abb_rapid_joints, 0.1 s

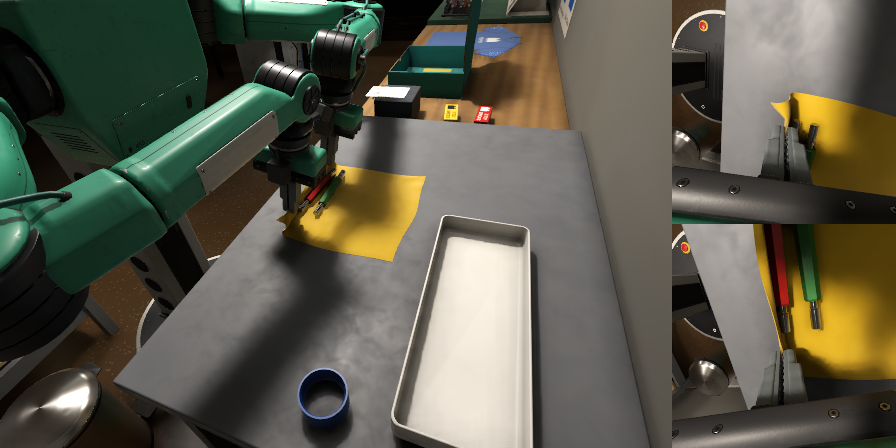R joints 80 31 -84 113 -87 95 -8, 459 -76 41, -18 1 -98, 98 0 -18, 2. L joints 78 32 -82 113 93 -98 -8, 461 86 43, -20 0 -98, 98 1 -20, 2. Torso joints 572. Camera 767 -495 417, -36 67 -65, 92 39 -10
T_ROB_R: MoveAbsJ [80.0,31.0,-84.0,113.2,-87.2,95.2,-8.0], vmax, fine, tool0;
T_ROB_R: g_MoveTo 2.2;
T_ROB_L: MoveAbsJ [78.5,31.9,-81.8,112.9,92.8,-97.7,-8.4], vmax, fine, tool0;
T_ROB_L: g_MoveTo 2.2;
Set_torso [572.3];

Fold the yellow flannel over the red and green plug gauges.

T_ROB_R: MoveAbsJ [79.3,29.5,-83.4,105.1,-81.7,97.6,-14.0], vmax, fine, tool0;
T_ROB_R: g_MoveTo 5.8;
T_ROB_L: MoveAbsJ [78.0,30.0,-81.2,104.7,97.9,-100.2,-13.8], vmax, fine, tool0;
T_ROB_L: g_MoveTo 5.5;
